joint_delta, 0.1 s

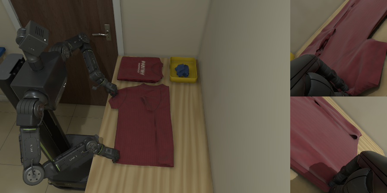R joints 3 52 -33 120 10 -58 52, 444 -241 14, 11 0 -99, 99 3 11, 0, tips 13 35 105, 20 43 106, 3 43 106, -10 39 102, -23 40 92. L joints 9 73 -59 133 -5 -49 77, 358 238 16, 12 -2 -99, -98 18 -13, 0, tips 12 -31 105, 19 -42 105, 2 -40 105, -11 -38 102, -23 -40 92. Torso joints 748. Base. Camera 663 -822 1265, -5 65 -76, 100 8 1

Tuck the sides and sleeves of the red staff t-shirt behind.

R503501500500506497498500t503525489i496486493m500494497r500500500l500501500 L502503501504506498498500t503477490i498512495m502506497r500500500l500500500 B500500500
